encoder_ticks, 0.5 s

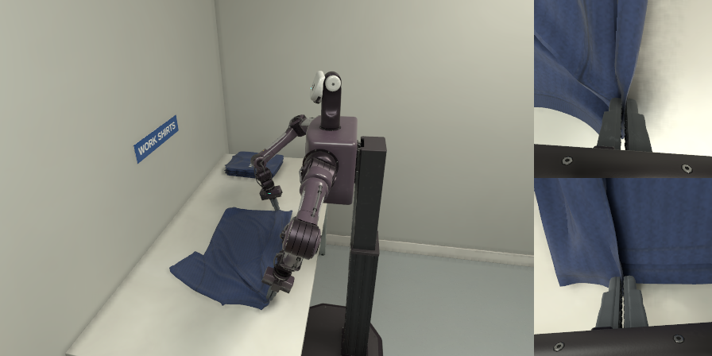R joints 64 58 -100 90 -72 -4 32, 340 -336 824, -31 0 -95, 95 -1 -31, 2. L joints 23 86 -99 128 8 -42 -5, 240 297 828, 35 0 -94, -94 1 -35, 4. Torso joints 831. Base. Camera -23 1327 1909, 21 -86 -47, -97 -22 -4
2774,2710,906,3067,1225,1998,2407,2,2314,3024,926,3504,2142,1571,1988,4,831,0,0,2048

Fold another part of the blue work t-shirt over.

2771,2710,905,3067,1228,1997,2406,0,2271,3016,889,3497,2280,1587,1900,0,831,0,0,2048
